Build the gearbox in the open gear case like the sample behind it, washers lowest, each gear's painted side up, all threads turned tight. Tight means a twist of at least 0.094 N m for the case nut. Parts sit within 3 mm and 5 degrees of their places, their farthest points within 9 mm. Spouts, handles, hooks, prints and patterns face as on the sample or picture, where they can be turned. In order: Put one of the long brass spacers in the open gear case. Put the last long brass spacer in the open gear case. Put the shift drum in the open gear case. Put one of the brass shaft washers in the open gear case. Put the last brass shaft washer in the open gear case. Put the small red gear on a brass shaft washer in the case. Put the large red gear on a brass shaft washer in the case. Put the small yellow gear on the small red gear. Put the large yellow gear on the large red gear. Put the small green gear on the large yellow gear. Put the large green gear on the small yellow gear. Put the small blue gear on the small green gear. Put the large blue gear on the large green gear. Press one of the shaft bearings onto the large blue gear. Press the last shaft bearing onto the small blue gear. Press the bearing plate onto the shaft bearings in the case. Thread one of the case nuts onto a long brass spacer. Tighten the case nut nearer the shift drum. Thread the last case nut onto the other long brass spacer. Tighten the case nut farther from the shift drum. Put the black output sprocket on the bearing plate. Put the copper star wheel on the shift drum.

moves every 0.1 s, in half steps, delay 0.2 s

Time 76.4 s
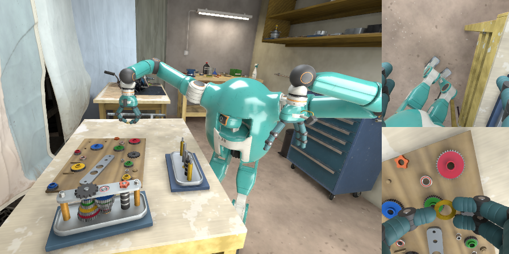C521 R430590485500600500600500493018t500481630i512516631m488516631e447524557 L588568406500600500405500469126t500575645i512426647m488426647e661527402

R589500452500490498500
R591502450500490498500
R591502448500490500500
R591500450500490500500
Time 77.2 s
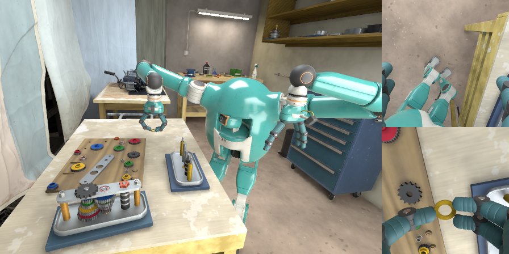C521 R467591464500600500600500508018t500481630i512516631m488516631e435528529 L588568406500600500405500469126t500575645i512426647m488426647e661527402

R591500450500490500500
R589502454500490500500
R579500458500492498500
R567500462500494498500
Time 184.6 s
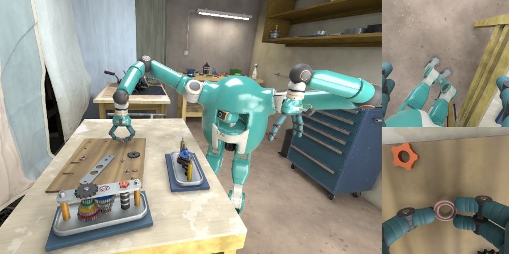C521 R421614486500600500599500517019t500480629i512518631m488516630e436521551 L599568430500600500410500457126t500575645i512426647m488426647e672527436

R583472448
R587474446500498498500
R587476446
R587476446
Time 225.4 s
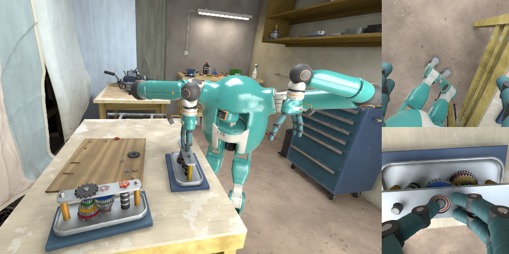C521 R503593436499600505479495598013t500485645i512515646m488516646e445545478 L599568430500600500410500457126t500575645i512426647m488426647e672526436

R498524502t500498502m500497501
R498516502
R498504502
R498492502t500498501m500497500
R498484500
R500484500t500499499i500500499m500500499
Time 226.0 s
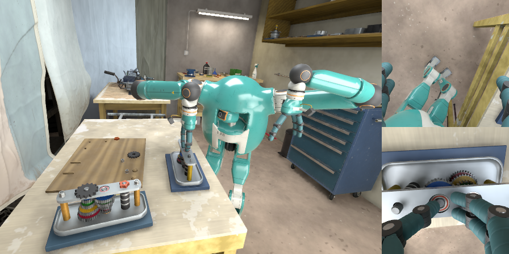C521 R502592436499600506479493598014t500484647i512515648m488514647e445545478 L599569430500600500410500457126t500575645i512426647m488426647e672526436

Rt500501499m500502499
hold
hold
R486490502500506500500t500497500i500504500m500504501
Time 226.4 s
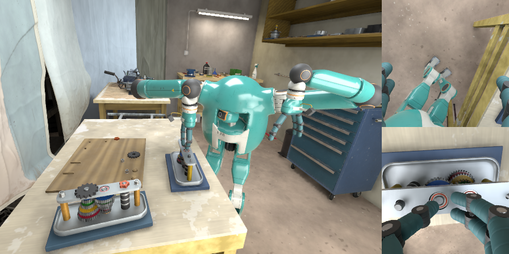C521 R502590436499600506480494598014t500484646i512515647m488514646e445544478 L599568430500600500410500457126t500575645i512426647m488426647e672526436

R466484503500514500500t500496500
R440494505498524500500m500503500
R420514508498532500500m500502500
R404528510498540500500e454496575
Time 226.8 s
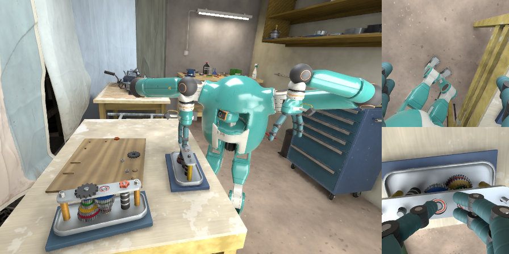C521 R493589437499600506492494600021t500480646i512519647m488518647e442543483 L599568430500600500410500457126t500575645i512426647m488426647e672526436

R396536512496544500500
R394538512496544500500
R394538512498544500500
R394538510498542500500
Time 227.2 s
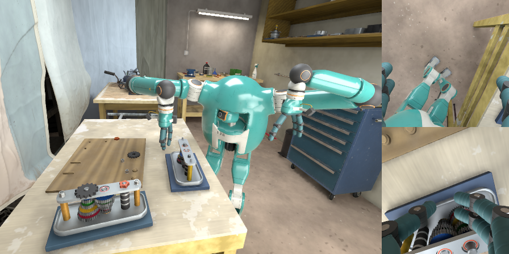C521 R474595439501600504520496598022t500480646i512519647m488519647e433542500 L599568430500600500410500457126t500575645i512426647m488426647e672526436

R394538510496542502500
R394538512496544502500
R396536512498544502500
R406534510498538502500
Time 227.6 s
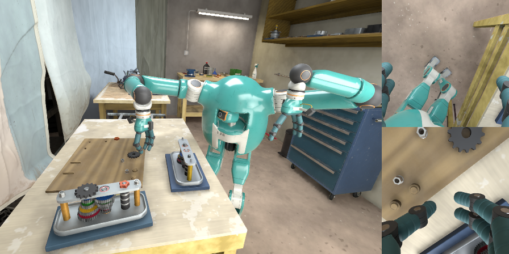C521 R451604442501600501551498586022t500480646i512519647m488519647e429542513 L599568430500600500410500457126t500575645i512426647m488426647e672526436

R418530508498532502500
R440522507498526502500e496496514
R460514503500518502500e498496506
R480506500e500498502
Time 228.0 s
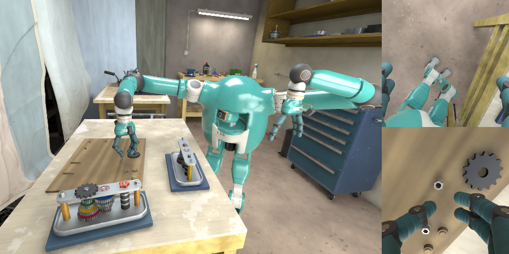C521 R433610444500600500571500570022t500480646i512519647m488519647e428542518 L599568430500600500410500457126t500575645i512426647m488426647e672526436

R492504500500502500500
R500500500
hold
hold
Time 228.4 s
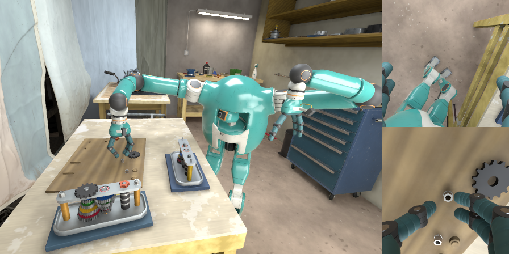C521 R431611444500600500573500568022t500480646i512519647m488519647e428542518 L599568430500600500410500457126t500575645i512426647m488426647e672526436

hold
R502512502500504500500
R504522502500508500500
R502528502
R500528500
R500524500
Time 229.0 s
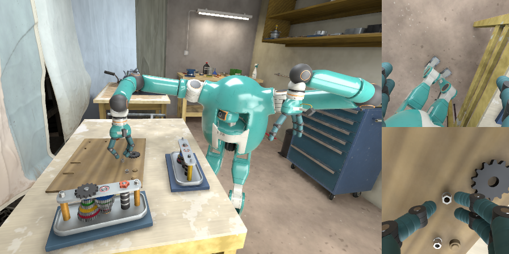C521 R431614444500600500575500566022t500480646i512519647m488519647e428543518 L599568430500600500410500457126t500575645i512426647m488426647e672526436

R502516500
R500508500
hold
hold
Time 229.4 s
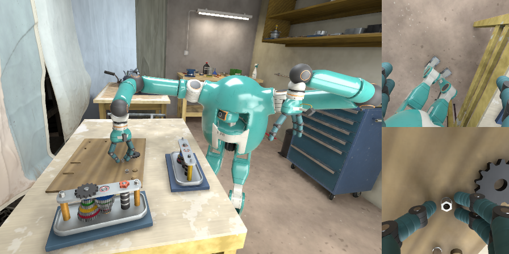C521 R432618445500600500575500566022t500480646i512519647m488519647e428545518 L599568430500600500410500457126t500575645i512426647m488426647e672526436

Rt500506500i500495500m500495500
hold
Rt500506500i500495500m500494500
Rt500506500i500495500m500494500
Rt500506500i500495500m500494500
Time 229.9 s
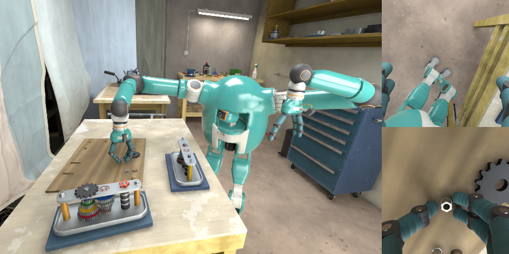C521 R431618444500600500575500566014t500484646i512515647m488515647e428545518 L599568430500600500410500457126t500575645i512426647m488426647e672526436

Rt500506500i500495500m500494500
Rt500506500i500495500m500494500
Rt500503498i500499499m500498499
Rt500506497i500497498m500497498
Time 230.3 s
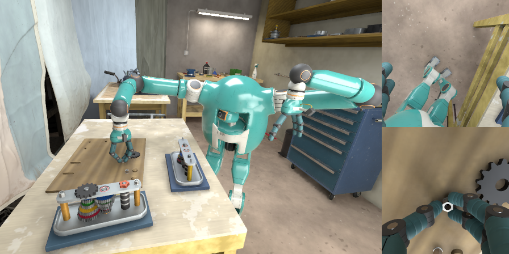C521 R431618444500600500575500566004t500489647i512511647m488509647e428545518 L599568430500600500410500457126t500575645i512426647m488426647e672526436

Rt500509495i500494497m500495497
Rt500510496i500493497m500494497
Rt500509496
R502496500
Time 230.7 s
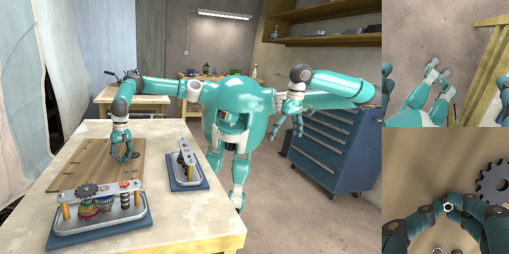C521 R431618444500600500575500566001t500490645i512510646m488508646e428545518 L599568430500600500410500457126t500575645i512426647m488426647e672526436

R502484500
R510468494500494500500
R526454489500488500500
R548450479500478500500
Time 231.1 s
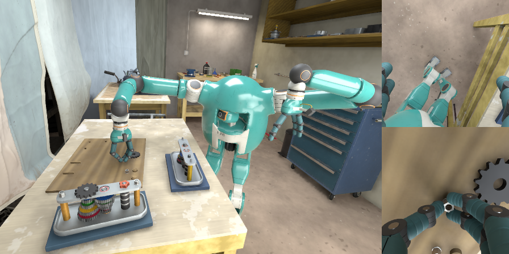C521 R432616444500600500575500566001t500491645i512510646m488508646e428544518 L599568430500600500410500457126t500575645i512426647m488426647e672526436

R571456472500466500500
R587462464500458500500
R595468460500456500500e513504444
R597470458500454500500e520502434
